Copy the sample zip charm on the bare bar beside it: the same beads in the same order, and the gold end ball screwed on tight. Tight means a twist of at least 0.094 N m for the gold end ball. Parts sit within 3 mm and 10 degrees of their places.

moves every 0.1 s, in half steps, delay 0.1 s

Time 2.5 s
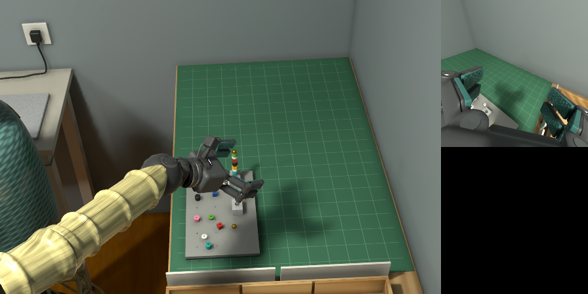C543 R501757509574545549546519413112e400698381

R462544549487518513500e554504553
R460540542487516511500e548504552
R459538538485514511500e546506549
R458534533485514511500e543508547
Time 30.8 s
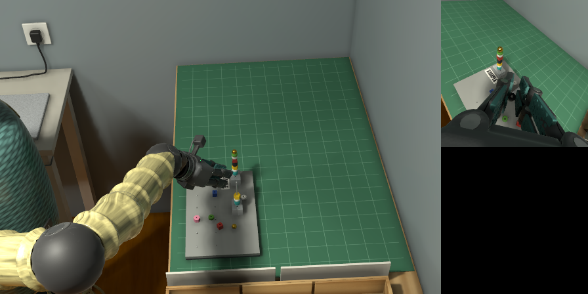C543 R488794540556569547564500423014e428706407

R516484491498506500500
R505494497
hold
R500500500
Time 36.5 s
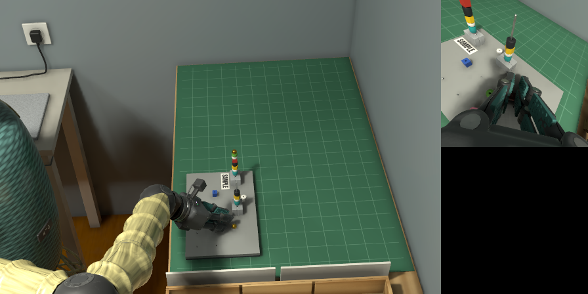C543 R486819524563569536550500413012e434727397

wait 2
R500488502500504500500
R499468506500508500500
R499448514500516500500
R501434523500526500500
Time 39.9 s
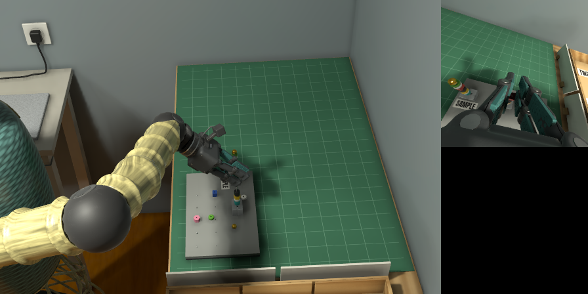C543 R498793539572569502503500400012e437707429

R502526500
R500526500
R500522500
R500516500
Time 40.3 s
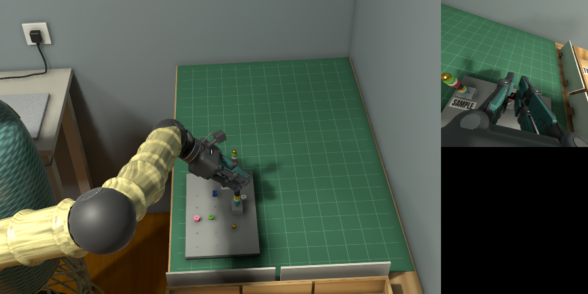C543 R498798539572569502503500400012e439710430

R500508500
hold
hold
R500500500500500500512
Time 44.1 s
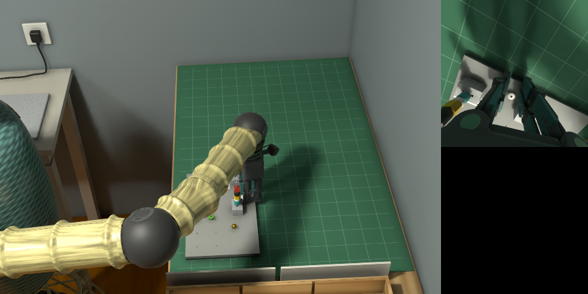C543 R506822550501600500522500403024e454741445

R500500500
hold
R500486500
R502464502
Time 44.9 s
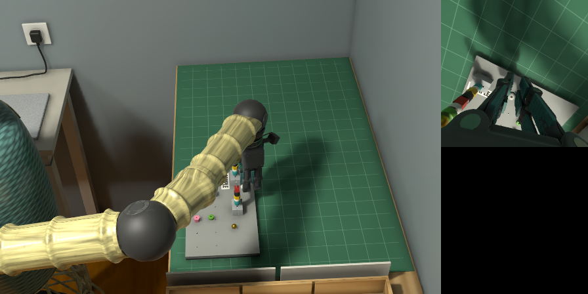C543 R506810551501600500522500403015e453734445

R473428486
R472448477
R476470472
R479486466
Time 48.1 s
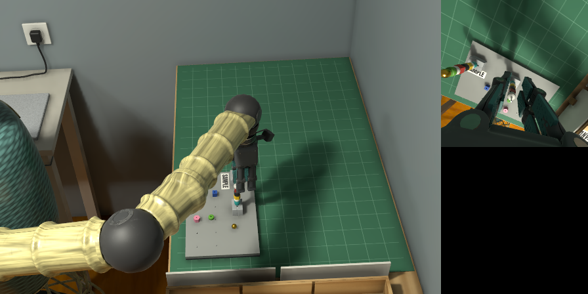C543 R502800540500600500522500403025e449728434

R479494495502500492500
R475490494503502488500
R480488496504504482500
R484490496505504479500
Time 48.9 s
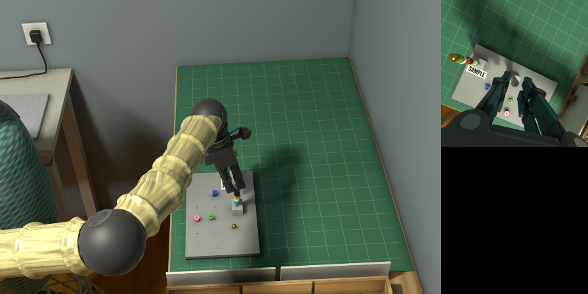C543 R494797538526596505518500402025e442719425

R471506493505506468500
R466514494506506466500
R463522492506506466500
R462534487504506466500
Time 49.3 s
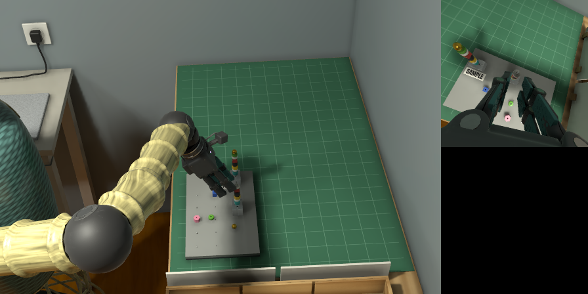C543 R487800537549587507514500401025e438712422

R463544483503504468500
R469550485505504470500
R477550484503504476500
R487536487502504484500
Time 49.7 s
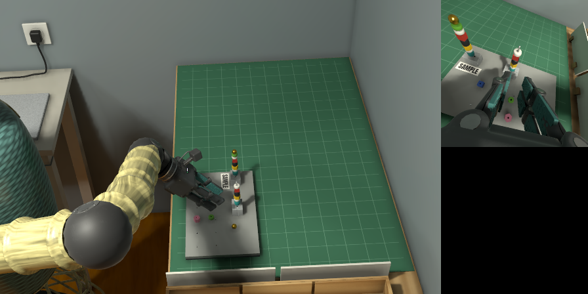C543 R480809534568573508511501401025e438711423

R495516495
hold
hold
hold
R504512501
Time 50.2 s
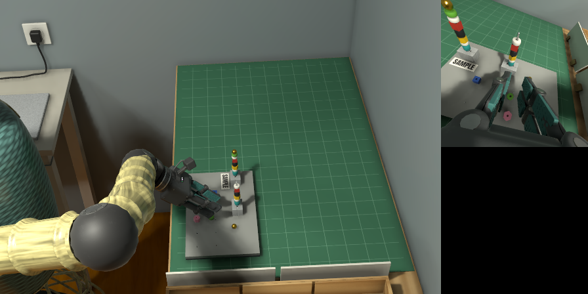C543 R479813532572569507509500400025e440714424

R506526501
R508530500
R506522499
R502512500
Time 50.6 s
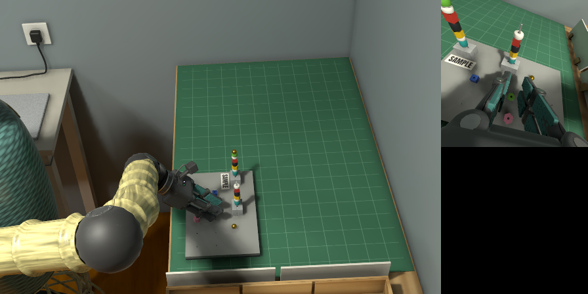C543 R480818533572569507509500400025e442717425

R500504500
hold
R500500500
hold
hold
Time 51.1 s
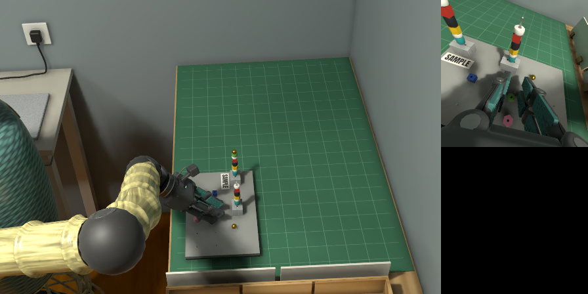C543 R480819532572569507509500400025e442718425

R500500500500498500486
hold
R500500500500500500500
hold
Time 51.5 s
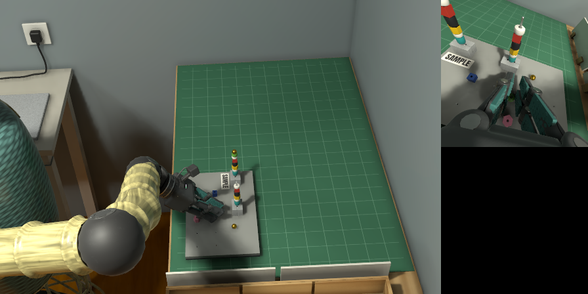C543 R481819532572569507510500401014e442719425

R502486502
R503464505
R508440510
R519422517
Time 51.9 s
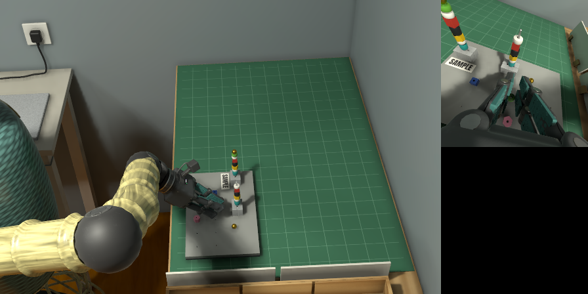C543 R481814533572569507510500400014e441716425

R532416524
R541418526
R542430522
R535446518
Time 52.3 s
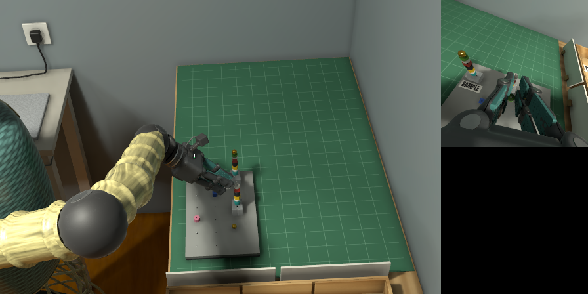C543 R488796538572569507510500400014e436707425

R526464512
hold
R502498500
hold
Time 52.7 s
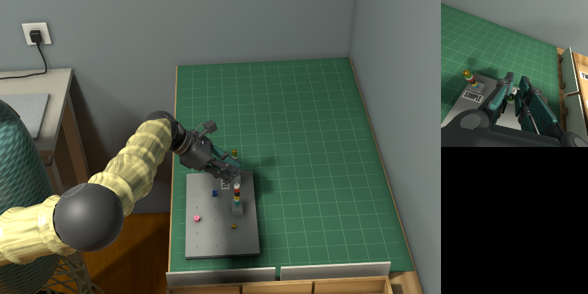C543 R493790540572569507510500400014e435704427

hold
R511500498
R524500495
R526502496
R519502498
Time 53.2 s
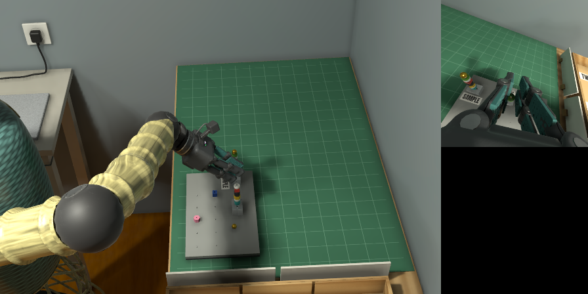C543 R495790539572569507510500400014e435705426

R513502499
R504504499
R500506500
R500508502
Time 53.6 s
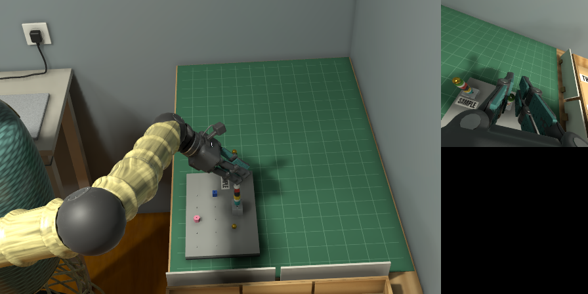C543 R498790539572569507510500400014e436706426

R500512502
R500514500
R500514500
R500510500
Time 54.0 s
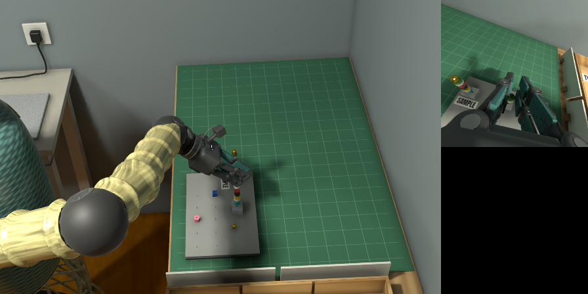C543 R498793539572569507510500400014e437707426

R500506500
hold
hold
hold
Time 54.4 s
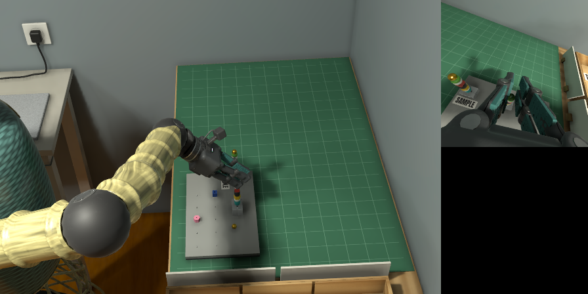C543 R498794539572569507510500400014e437708427

R500500500500500500510
R500500500500500500508
hold
hold
R496498499
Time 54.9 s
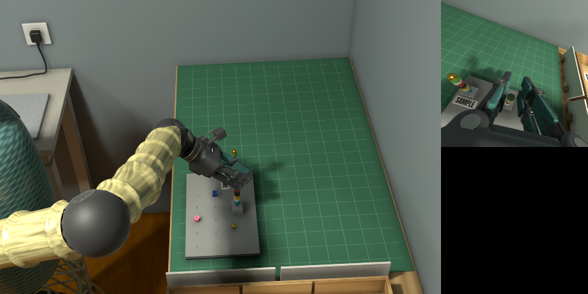C543 R498794539572569507510500400022e437708427

R492498498
R490498500
R488498499
R486498499
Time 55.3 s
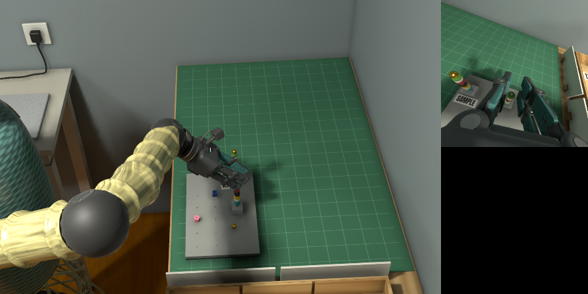C543 R497794539572569507510500401022e437707426

R489498495500498502500
R493498494499496506500
R495498493499496506500
R494496492499496506500
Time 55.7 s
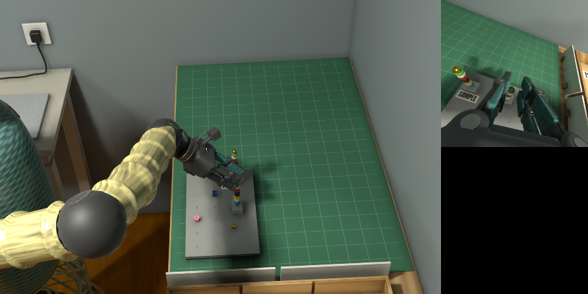C543 R495794538570570508511500401022e436707425

R494496490501496506500
R495498485500494510500
R495502476496490516500
R495506470495486521500
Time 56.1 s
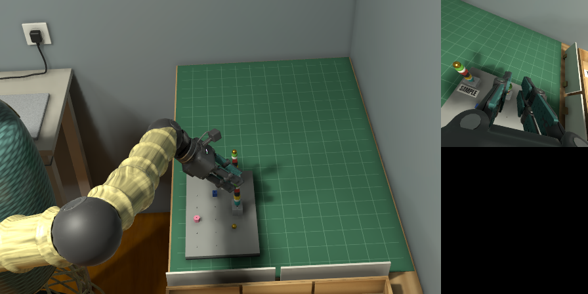C543 R493793535566574510515500401022e434707420

R496514464494482527500
R500520465493480529500
R505524470493478529500
R506528475491478531500
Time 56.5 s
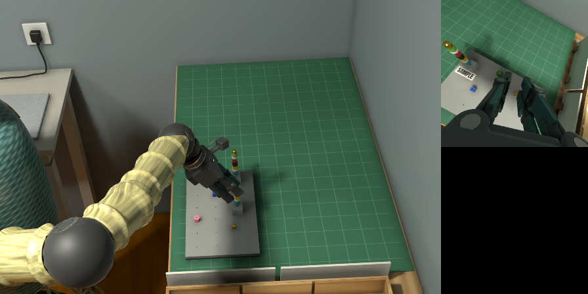C543 R493796528550586514527500404022e432710411

R504532481489480530500
R505536487487480528500
R504538493486480527500
R503538497484480527500
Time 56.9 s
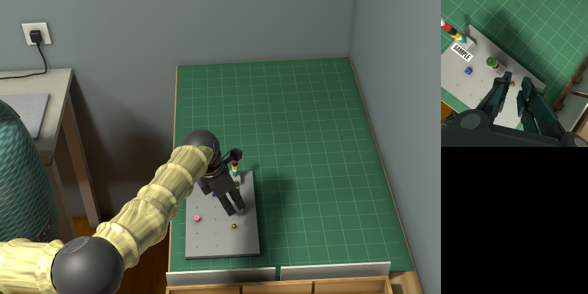C543 R494803523527595513543500410022e435718409

R502540498484480525500
R502538502484482523500
R502530502487484520500
R499520504491490512500
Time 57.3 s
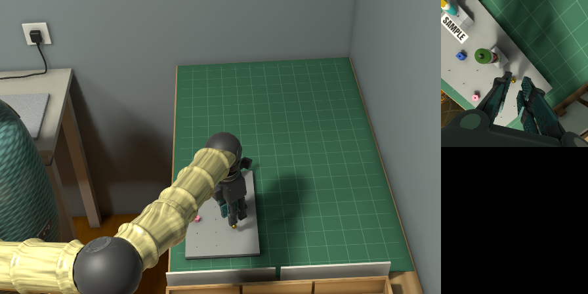C543 R494812523506600504556500417022e442725415

R500508502
hold
hold
hold
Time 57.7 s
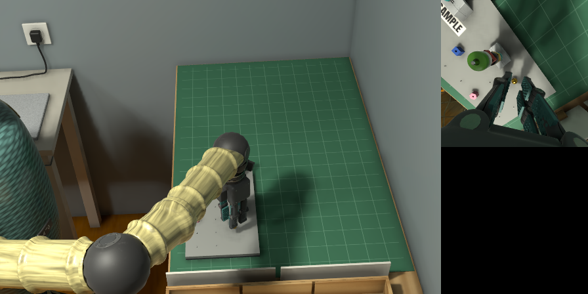C543 R494814523501600500559500420022e444727419

R500518500
R500534500
R502534500
R500526500
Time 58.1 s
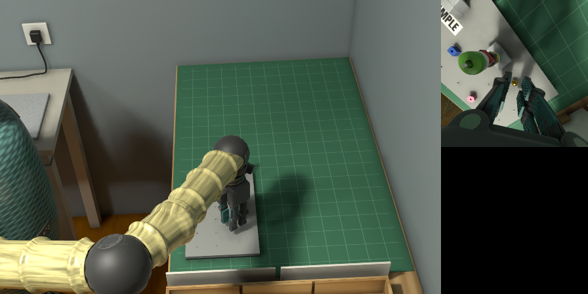C543 R494818523501600500559500419022e445729419

R498514500
R500506500
hold
hold
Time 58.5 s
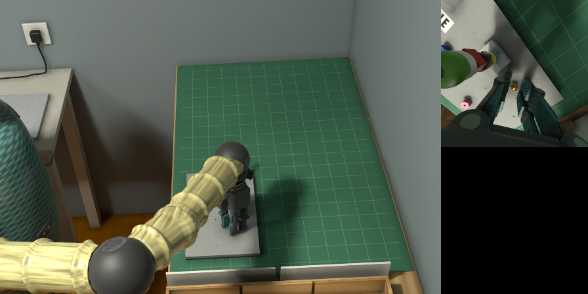C543 R495822523501600500559500419022e445731419

hold
R500500500500500500478
hold
hold
hold
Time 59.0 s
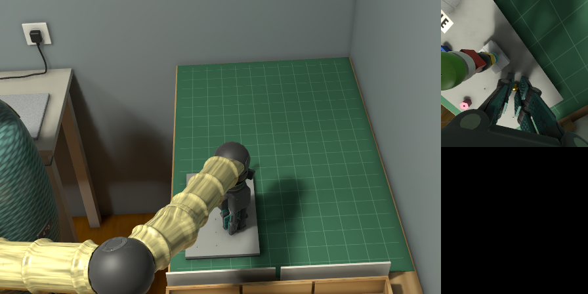C543 R495822523501600500559500419008e445731419

R500488500500496500500
R498466500500488500500e495494493
R498448502500480500500
R497440503500472500500
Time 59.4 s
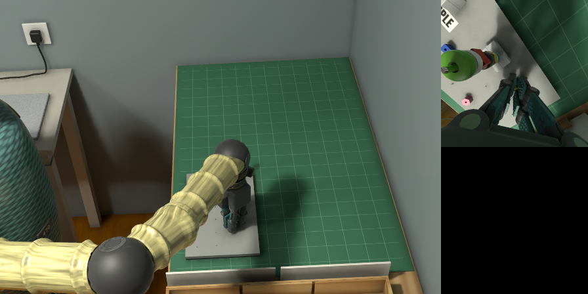C543 R495819523501600500563500422007e445730418

R496436507500466500500
R498440508500464500500
R500444510500464500500
R501450515500464502500
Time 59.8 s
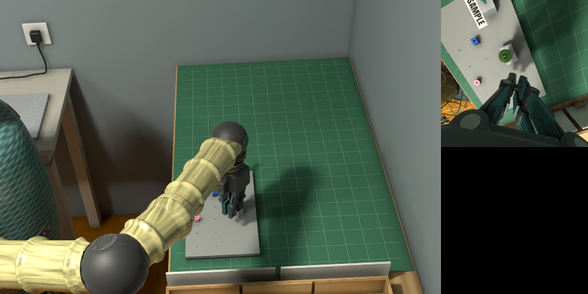C543 R494805524501600501580499440007e443726418

R501458521500464502500
R502466527500464500500
R504474528500468500500
R504484528500474500500
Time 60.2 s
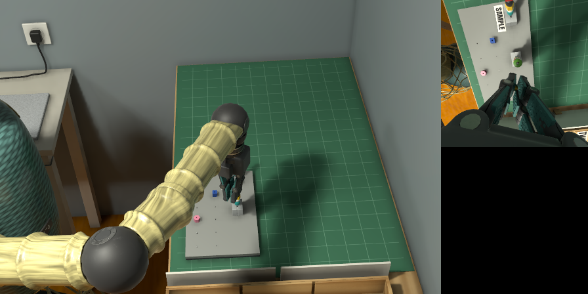C543 R494795529500600501593500464007e444725421

R504494519500484500500
R502498509
R500498502500498498500
hold
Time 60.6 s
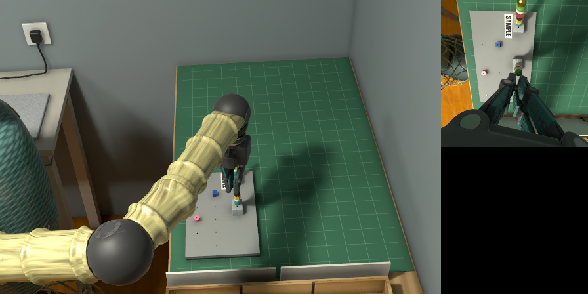C543 R495793533500600500597500477007e445725424

hold
R503500513
R507500524
R508502528
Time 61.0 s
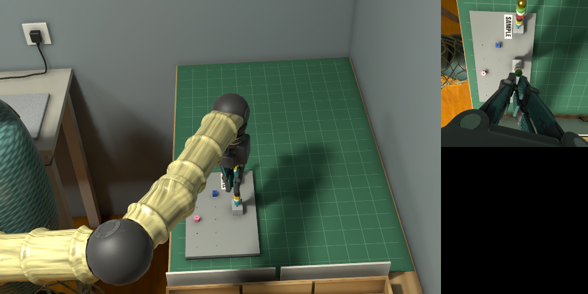C543 R495793534501600501597499477007e445725425

R507502524
R503502513
R501504506
R502506502
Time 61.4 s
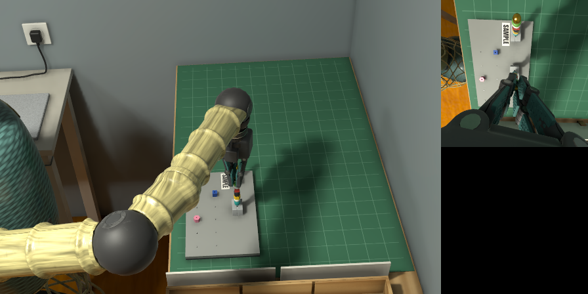C543 R497794539501600500597499477007e447725430

R500508500
R500508500
R500508500
hold
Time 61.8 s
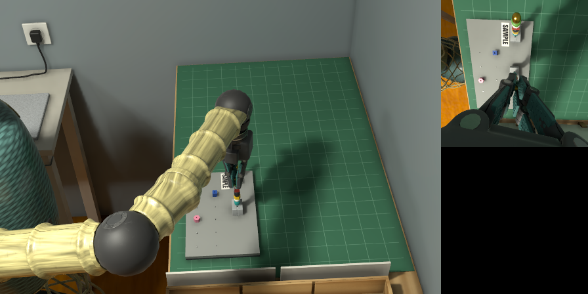C543 R497795539501600501597499477007e447726430

hold
R500504500500522500500
R500504500500546500500
R500504500500570500500
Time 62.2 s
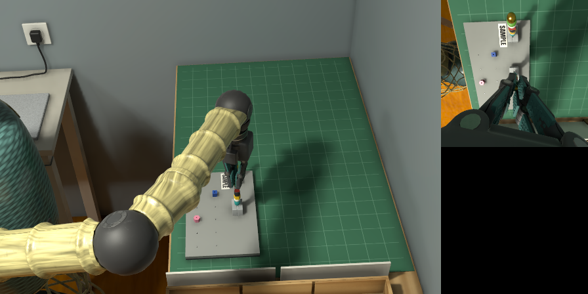C543 R497795539501600501594499466007e447726430

R500504500500590500500
R500504500500598500500
R500504500500602500500
R500502500500602502500
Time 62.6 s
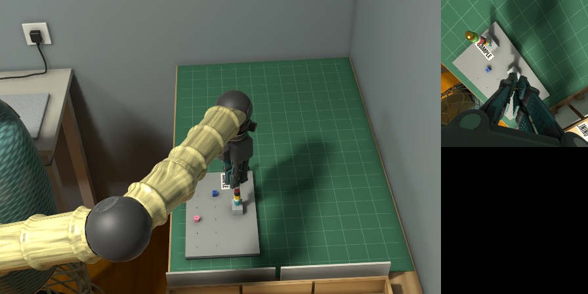C543 R497795539501600501552500415007e444719432

R500502500500600502500
R500502500500600500500
R498502500500602500500
R500502502498600500500e482462525
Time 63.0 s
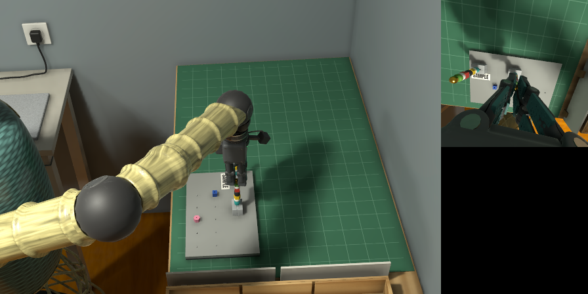C543 R497795539501600501478501403007e441710436

R500502502498598500500
R500500500500600500500
R500500500502600500500
R500500500500598500500
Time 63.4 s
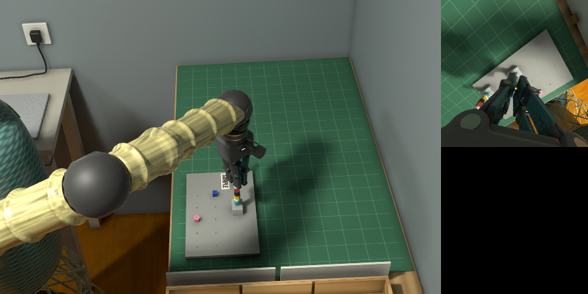C543 R497795539501600501416501445007e436701442

R500500500500598502500
R500500500500600500500
R500500500500592500500
R500500500500558500500
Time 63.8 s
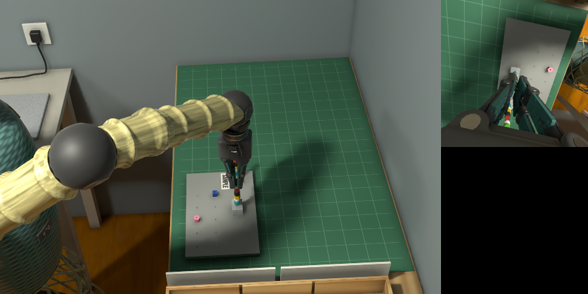C543 R497795539501600501401501517007e430691451

hold
hold
hold
R500500500500476500512
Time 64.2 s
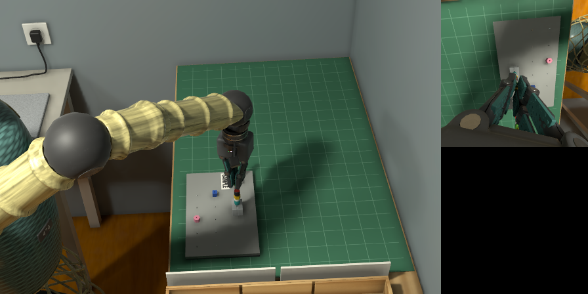C543 R497795539501600501406501533007e428688454

R500500500500450500500
R500500500500424500500
R500500500500402500500
R500500500500394500500
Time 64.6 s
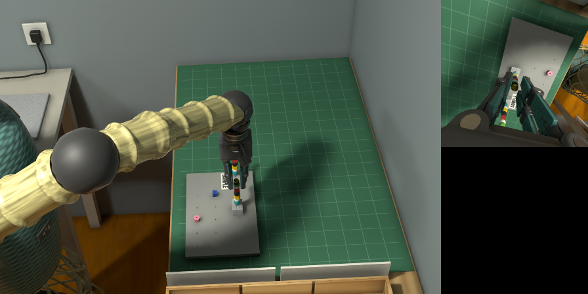C543 R497795539501600501401501488019e431692449

R500500500500392500500
R500500502500390500500
R500500502500392500500
R500500500500392500500
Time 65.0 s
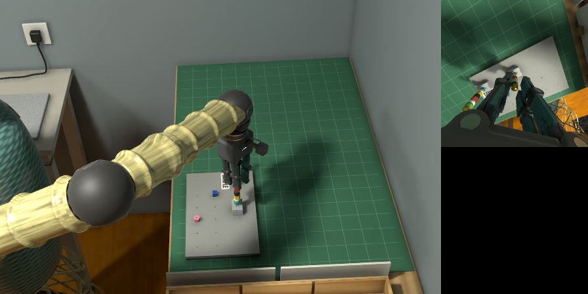C543 R497795539501600500442501418019e438704440

R500500500500392500500
R500502500500392500500
R500502502500394500500
R500500502500396500500
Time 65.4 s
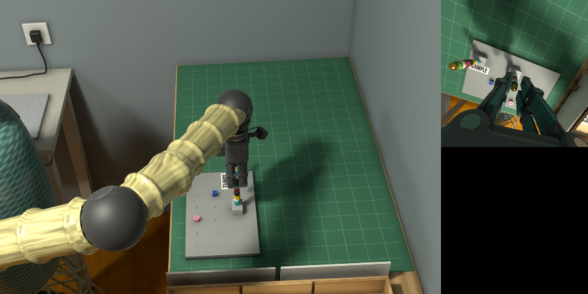C543 R497795539501600500521500402019e443714435

R498500500500396500500
R498500500500396500500
R500500500500398500500
R500500500500396500500
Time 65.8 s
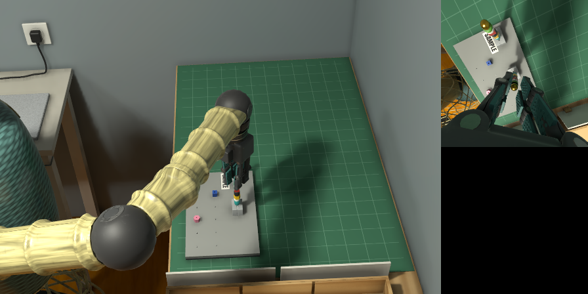C543 R497795539501600500585499447019e446723431

R500500502500396500500
R500500500500396500500
R500502500500396500500
R500500500500398500500
